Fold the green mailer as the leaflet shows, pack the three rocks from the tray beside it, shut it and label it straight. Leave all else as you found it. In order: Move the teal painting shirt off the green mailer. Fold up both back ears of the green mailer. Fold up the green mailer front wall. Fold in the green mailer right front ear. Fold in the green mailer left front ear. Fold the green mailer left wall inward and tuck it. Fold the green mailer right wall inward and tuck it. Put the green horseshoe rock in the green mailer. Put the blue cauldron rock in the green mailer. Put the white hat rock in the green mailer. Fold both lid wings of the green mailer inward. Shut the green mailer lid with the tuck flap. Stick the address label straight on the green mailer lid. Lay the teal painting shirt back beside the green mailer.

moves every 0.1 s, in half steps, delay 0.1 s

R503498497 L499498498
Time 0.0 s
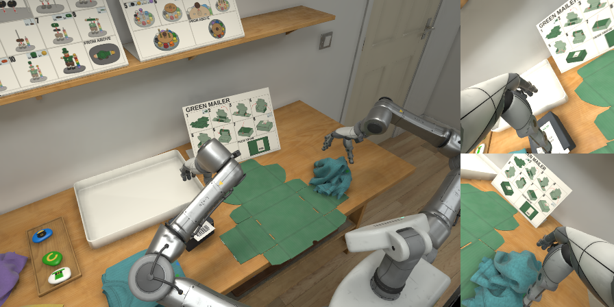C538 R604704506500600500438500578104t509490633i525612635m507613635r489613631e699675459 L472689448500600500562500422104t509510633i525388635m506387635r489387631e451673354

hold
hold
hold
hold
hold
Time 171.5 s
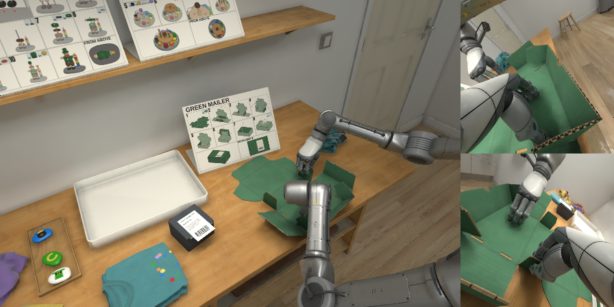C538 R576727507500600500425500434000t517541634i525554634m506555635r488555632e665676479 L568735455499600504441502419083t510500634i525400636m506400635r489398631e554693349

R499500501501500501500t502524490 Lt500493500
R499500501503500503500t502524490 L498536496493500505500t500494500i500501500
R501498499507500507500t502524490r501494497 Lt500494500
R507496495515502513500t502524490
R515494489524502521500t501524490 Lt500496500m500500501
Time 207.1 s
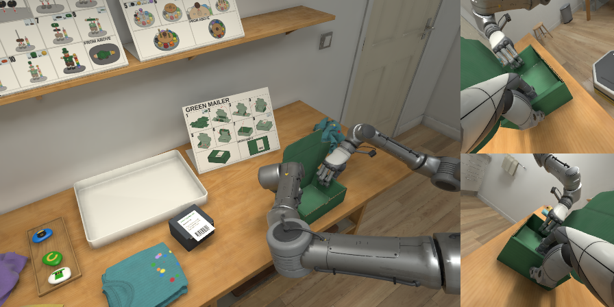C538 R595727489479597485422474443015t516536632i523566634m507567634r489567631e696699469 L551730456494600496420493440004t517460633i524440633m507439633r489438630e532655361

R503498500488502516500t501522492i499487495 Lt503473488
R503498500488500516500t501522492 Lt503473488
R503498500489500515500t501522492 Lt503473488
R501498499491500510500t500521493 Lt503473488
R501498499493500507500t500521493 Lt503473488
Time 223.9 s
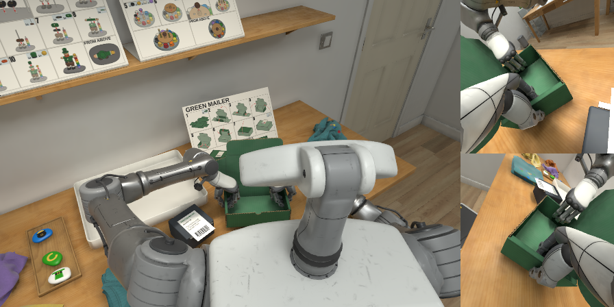C538 R545727463514599501401514492004t516533633i524553634m507553635r488553630e612691398 L491726460493600499401493492004t517459633i524439634m506438633r489438630e413652397

Rt491529488 Lt501474488
Rt491529488 Lt501474488
R500506498t491529488 L500506496t501474488
R498520498t491529488 L498520496t501474489
R498524498t491529488 L498524496500502500500t501474489
R498514498t491529488 L500514496t501474488
Rt491529488 Lt501474488r500501500
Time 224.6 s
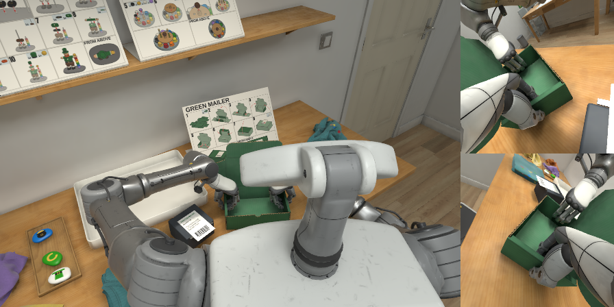C538 R545731463514599501401514492004t516533633i524553634m507553635r489553630e611692397 L491729459493600499401493493004t517459633i524439634m506438633r489438630e414654397

Rt491529488 L500500496t501474489
Rt491529488 Lt501474489
R502496498t495516495i499495498m499496498r500499499 L502500498t500485495i500508498m500503499
R506496496500502500500t499502500i500499500m500499500r500499500 L506498498t500499500i500501500m500501500r500500499
R508494497t500499500i500501500m500501500r500501500 L508498499500502500500t500501500i500499500m500499500r500499500
R508494497500502504500 L504498498500502498500
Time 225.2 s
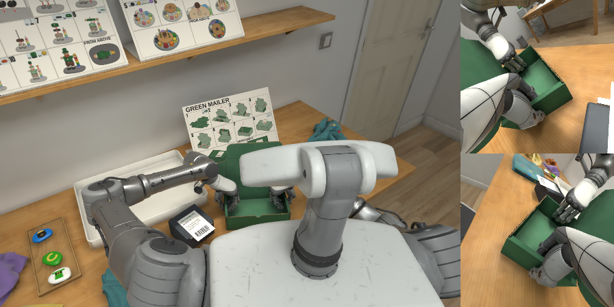C538 R545731463513599501401514493005t516532633i524554634m507554635r489554630e612692397 L491729459493600499400493493005t517460634i524439635m506438633r489438630e414655397

R506496498499502508500t500500499i500501499m500501499r500502500 L498496498500500496500t500500499i500499499m500499499r500498500
R506496496499500510500i500501500m500501500 L496496498502500496500i500499500m500498500r500498500
R506494498499500510500t499496500i500505500m500505500r500504500 L496494498502500494500t499504500i499496500m500495500r500495500
R506494498499500510500t499494501i501513501m500509499r500508500 L496494498500500494500t498510500i500489500m500489501r500491501
R504496498499500510500t499492501i500519500m499514499r500513500 L496496498t498513500i500484500m500487501r500489501
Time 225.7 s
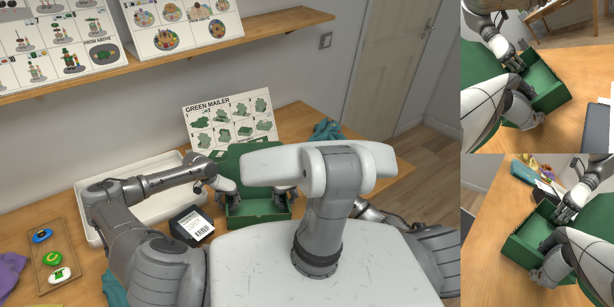C538 R547730463507600500400507494011t515530633i524557634m507557635r489556630e614693395 L492729459496600500400496494011t517462633i524435634m506435633r489435630e414655396

Rt499491501i500517501m499513500r500517501 L498498498500500498500t498512501i501487501m500489502r500490501
Rt499493500i500511501m500514501r500511501 Li501495501m500495501
Rt499496500m500509501r500510501 Lr500497500
Rt500499500 Lt500501500
Rt500502500 Lr500499500
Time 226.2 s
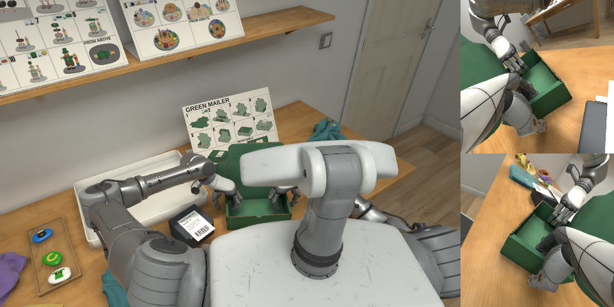C538 R547730463503600500400503494041t513519634i525578635m507576635r489574631e615693394 L491729459499600500400499494040t514477634i525420635m506421635r489422631e413656395

hold
R500496496t501503500 L502496498
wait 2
Rt500501500
hold
R500492496t500501500i500498500m500499500r500498500 L500494496t500501500i500499500m500499500r500499500
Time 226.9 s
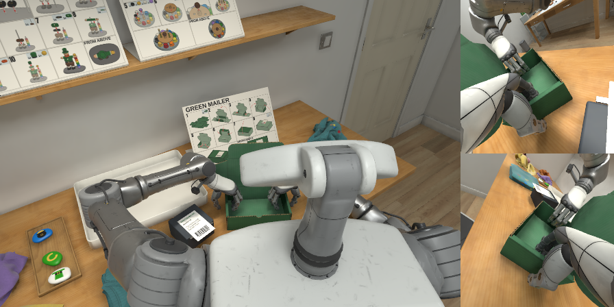C538 R547730463503600500400503494040t514522634i525579636m506578635r489579632e615693394 L491728459499600500400499494040t514477634i525421635m506421635r489421631e413655395

R502450494500508502500t501504500i500495500m500495500r500495500 L498456494500494498500t499505500i500495500m500495500r500495500
R509402491500516506500 L495414492500484498500t499508500i500492500m500492500r500492500
R537388485499532512500t500501500i500499500m501500500 L473398484502472496500t498510500i500490500m500490500r500490500
R572402477495546518500t500506499i500496499m500499499 L446410474502462494500t498511499i500490500m500490500r500489500e428448448
R600430476492554523500t500499500i500499500m500499500e561524434 L420432468503456492500r500493500
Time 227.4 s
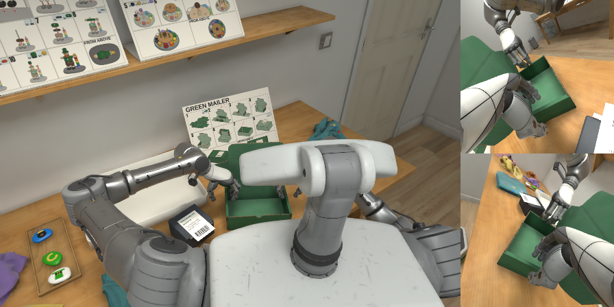C538 R552712461497600500401497510033t515526634i525574636m507575635r489574632e620692393 L488712457501600501402501479058t513486634i525412635m506412635r488411631e406649392

R614452475492558525500t499500500i500499500m499500500e559530416 L404450465503450492500t499504500
R626472476492558527500t500504499i500497499m500499500e555532404 L398460464503448490500
R632482476492554527500t500500501i500501500e552528400 L402462466503450490500
R636490476492552529500t500501500i500501500m500499500e542526401 L436478475500468494500
R638494478494552530500t500498501e532522402 L473492488500486498500
